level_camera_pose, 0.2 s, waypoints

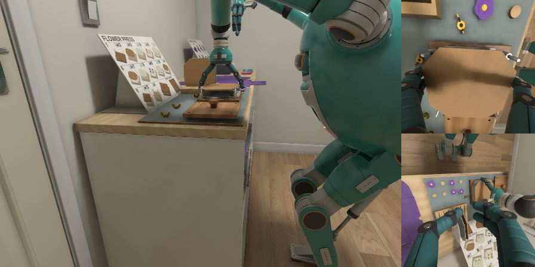R 167 -63 1192, -12 87 -48, -21 -50 -84, 17, tips 0 -18 146, 12 16 147, -12 16 146. L 76 157 986, -1 100 -5, 97 0 -23, 126, tips 0 84 140, 12 -82 142, -12 -82 142. Base. Camera 1016, -1 34 94, 100 4 0
R542484548488587452479450416017t500500500i500500500m500500500 L519539496499600495597500477126t500500500i500500500m500500500 B500500500

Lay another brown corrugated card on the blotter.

Rt500499500 L519543496499600496597500477126t500496502i500503502m500504502
